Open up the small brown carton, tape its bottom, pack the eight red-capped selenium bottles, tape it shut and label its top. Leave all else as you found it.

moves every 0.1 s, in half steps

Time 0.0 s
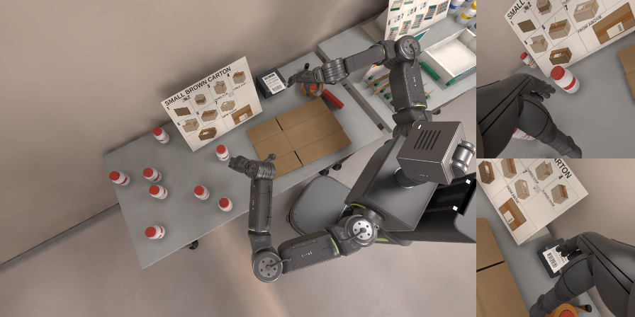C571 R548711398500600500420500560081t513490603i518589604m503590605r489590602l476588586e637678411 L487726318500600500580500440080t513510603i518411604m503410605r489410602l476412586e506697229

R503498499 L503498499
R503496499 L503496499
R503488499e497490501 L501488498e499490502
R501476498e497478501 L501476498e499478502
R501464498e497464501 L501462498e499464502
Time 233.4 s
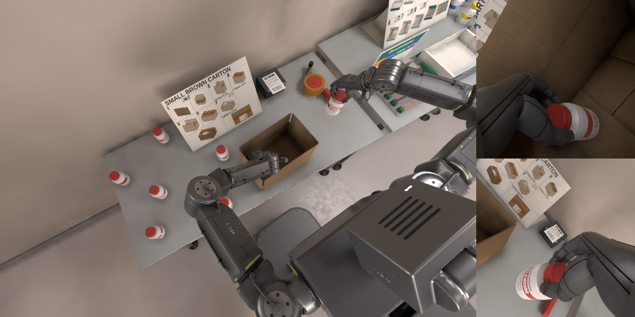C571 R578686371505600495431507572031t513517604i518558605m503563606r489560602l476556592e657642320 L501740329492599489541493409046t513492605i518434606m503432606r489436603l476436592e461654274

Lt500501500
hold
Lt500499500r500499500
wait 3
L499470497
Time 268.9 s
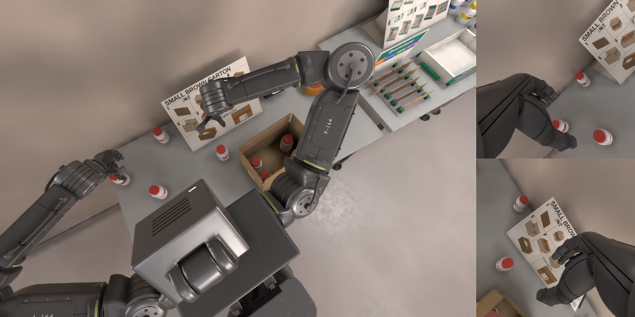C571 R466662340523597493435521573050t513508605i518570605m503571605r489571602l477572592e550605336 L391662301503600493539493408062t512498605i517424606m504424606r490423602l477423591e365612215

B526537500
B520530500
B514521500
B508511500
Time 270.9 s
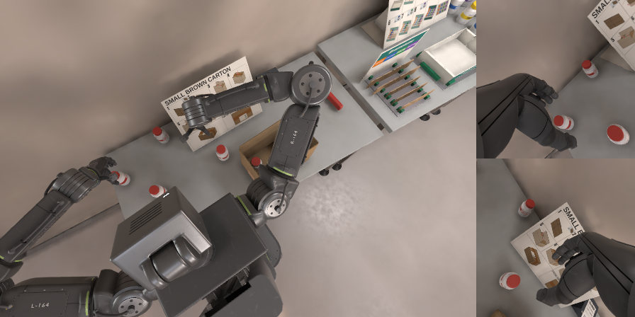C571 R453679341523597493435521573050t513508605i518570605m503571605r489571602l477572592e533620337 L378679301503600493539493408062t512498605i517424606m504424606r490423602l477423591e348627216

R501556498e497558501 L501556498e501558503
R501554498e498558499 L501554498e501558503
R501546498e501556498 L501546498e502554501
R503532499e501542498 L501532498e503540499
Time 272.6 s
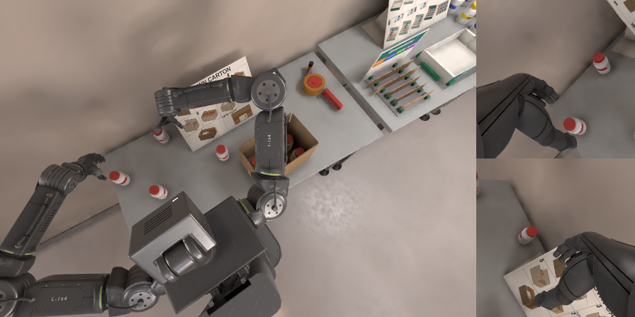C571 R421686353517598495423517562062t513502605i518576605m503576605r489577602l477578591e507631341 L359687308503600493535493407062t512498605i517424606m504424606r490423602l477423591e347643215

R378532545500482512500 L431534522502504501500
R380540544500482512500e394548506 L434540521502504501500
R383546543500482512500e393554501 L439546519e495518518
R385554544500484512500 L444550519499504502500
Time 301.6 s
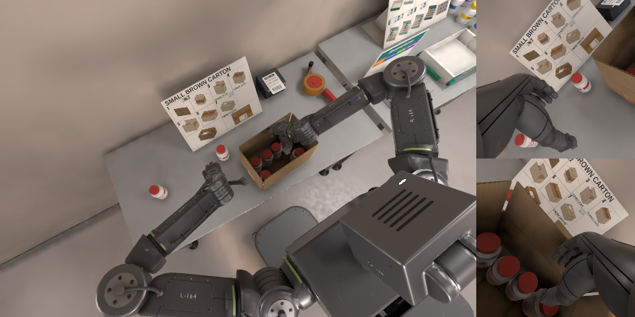C571 R523715344504600495431506572049t513508604i518570605m503570605r490570602l477572592e602637352 L467695299503600493540493409063t512498605i517423605m504423605r489423602l476422591e432625223

R502414492e517448493
hold
R502478496
hold
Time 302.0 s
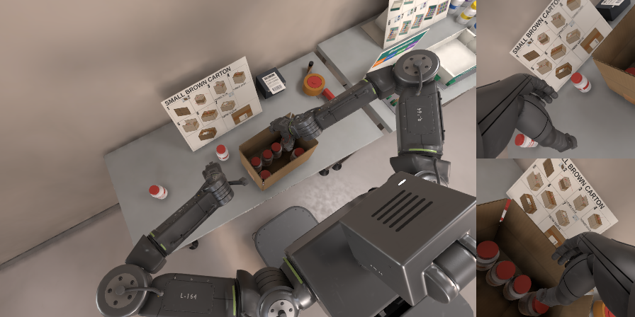C571 R523705343505600495431507572049t513508604i518570605m503570605r490570602l477572592e605631351 L467695299503600493540493409063t512498605i517423605m504423605r489423602l476422591e432626223

hold
hold
R471482498500490500500t500498500i500503500m500503500r500502500l500502500 L462486498
R443468496500478500500t500494500i500507500m500507500r500507500l500506499 L424474497500498500500
R415458497500470500500 L387468498500496500500
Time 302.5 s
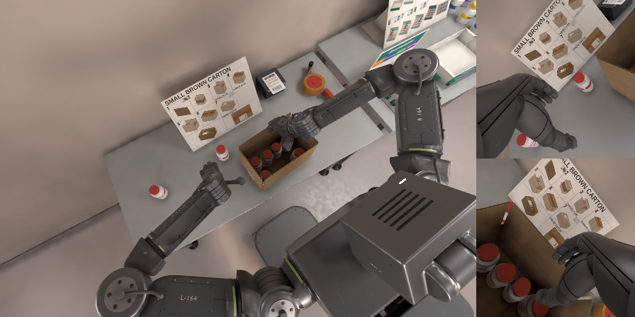C571 R520703343505600495429507570054t513506604i518573605m503573605r490573602l477575592e602630351 L464693300503600493541493409063t512498605i517423605m504423605r489423602l476422591e432626219

R403456495499466497500 L369470497498496499500
R397460496499464497500e421470494 L365476497498496499500
R394464497500464500500 L363484496
R394472497500462500500 L365492497500496500500
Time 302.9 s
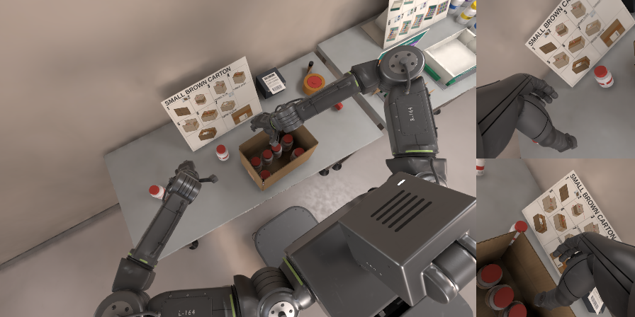C571 R505697343508600496417509555062t513502604i518576605m503577605r490577602l477577591e591625350 L443689300504600492542491410063t512498605i517423605m504423605r489423602l476422591e432628210

R393480496499462502500 L364500499
R393490496500462500500 L365510497499496502500
R392500498500462500500 L365518497499496502500
R392510498500462500500 L367526498499496502500
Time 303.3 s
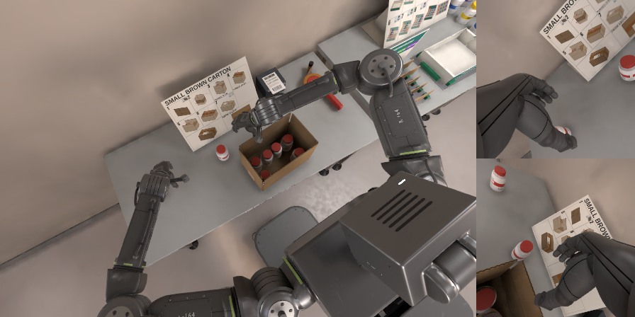C571 R490695343509600497409510540062t513502604i518577605m503577605r490577602l477577591e577626348 L425690300505600492543491410063t512498605i517423605m504423605r489423602l476422591e432630208

R394520499499462502500e409540475 L368534499499496502500
R396528498499462502500 L373542499499496502500
R399534497499464502500 L376548498499496502500
R401540498500464500500 L377556499499494502500
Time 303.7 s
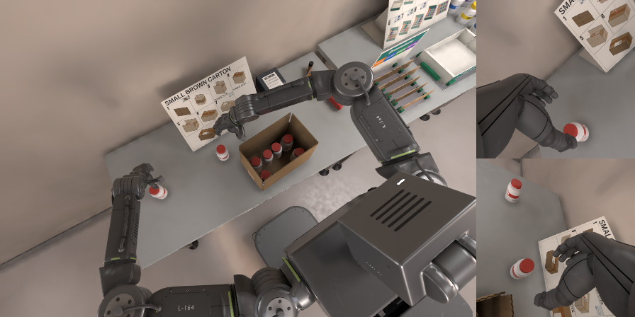C571 R474698343510599498403511521062t513502604i518577605m503577605r490577602l477577591e563633344 L404696300505599491545490411063t512498605i517423605m504423605r489423602l476422591e431633213

R408544498500468500500 L385556499
R433536498502476501500 L416544500
R462522498501486503500
hold
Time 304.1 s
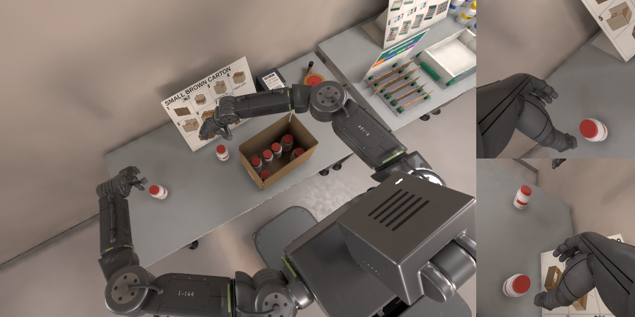C571 R459704343511599499401511504062t513502604i518577605m503577605r490577602l477577591e551642338 L387704300506599491547489412063t512498605i517423605m504423605r489423602l476422591e430638220

hold
R505500498
hold
hold
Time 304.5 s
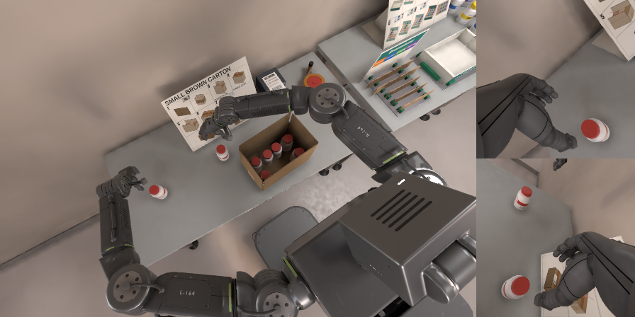C571 R459704343510599500401510503062t513502604i518577605m503577605r490577602l477577591e551643338 L386704300505599491547490412063t512498605i517423605m504423605r489423602l476422591e430638221

hold
hold
R507498499
hold
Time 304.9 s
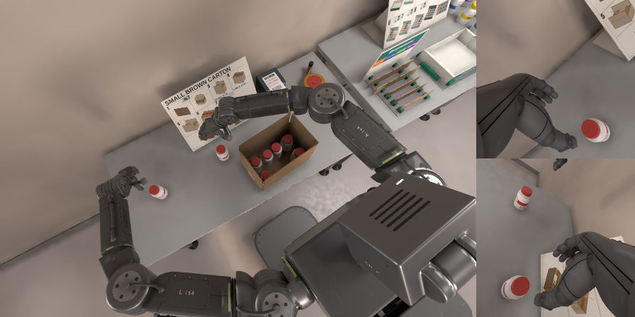C571 R459705343510599500401510503062t513502604i518577605m503577605r490577602l477577591e551643338 L386704300505599491547490412063t512498605i517423605m504423605r489423602l476422591e430638221

L504498500
hold
hold
R504540497 L504538497
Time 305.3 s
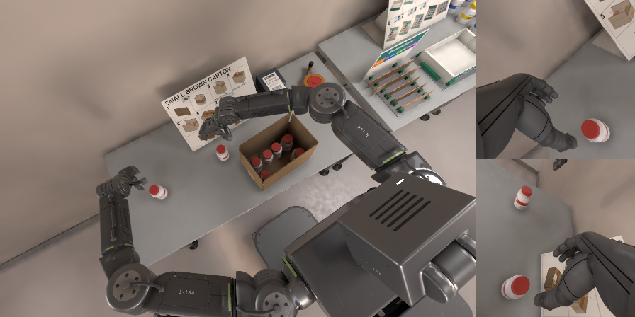C571 R459704343510599500401510503062t513502604i518577605m503577605r490577602l477577591e551643338 L386705300505599491547490412063t512498605i517423605m504423605r489423602l476422591e430638221

R505580496 L505578496
R505616496e479570480 L504614493
R505630496e480576473 L504630493
R505634496 L503634490
